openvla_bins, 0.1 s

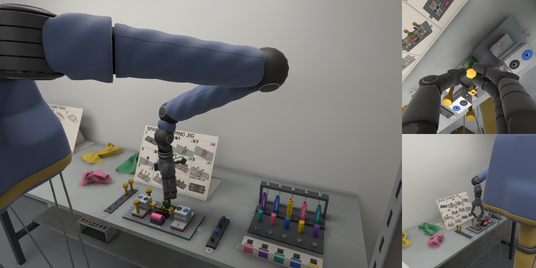R -139 254 1116, 2 93 38, 29 36 -89, 11, tips 0 -16 176, 15 17 177, -15 18 177. Base. Camera 1543, -3 -92 -38

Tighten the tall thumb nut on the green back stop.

129 128 128 129 163 142 0 128 128 128 128 128 128 128 128 128 128 128 128
